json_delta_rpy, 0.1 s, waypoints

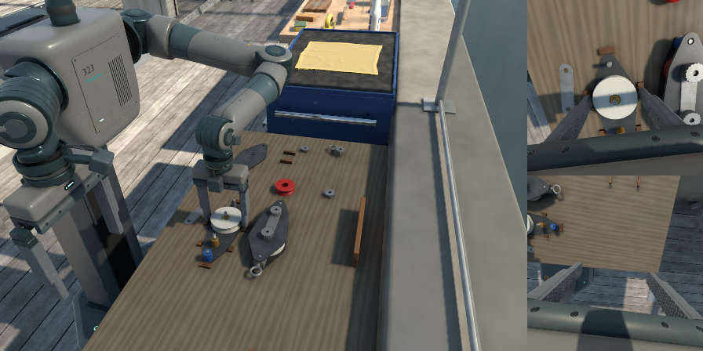R 410 -470 262, 0 0 -100, 0 -100 0, 128. L 465 -97 22, 0 0 -100, 100 5 0, 94. Base. Camera 834 -784 739, -28 75 -60, 95 32 -4

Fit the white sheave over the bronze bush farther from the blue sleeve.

{"right": {"position": {"x": -0.5, "y": 0.3, "z": 0.3}, "rotation": {"roll": -0.1, "pitch": -0.1, "yaw": 0.0}}, "left": {"position": {"x": -0.4, "y": -0.1, "z": -0.6}, "rotation": {"roll": 0.3, "pitch": -0.2, "yaw": 0.0}, "grip": 0.75}, "base": {"forward": 0.0, "left": -0.3, "turn_left": 0.0}}
